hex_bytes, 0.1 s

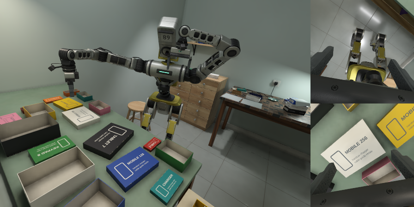R -456 354 832, 1 100 0, -45 1 89, 110. L 156 172 912, 0 100 0, -95 0 31, 110. Base. Camera 526, 5 41 91, 99 -11 0

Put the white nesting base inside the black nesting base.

8008008008008008000008008008008008008000008008008BF
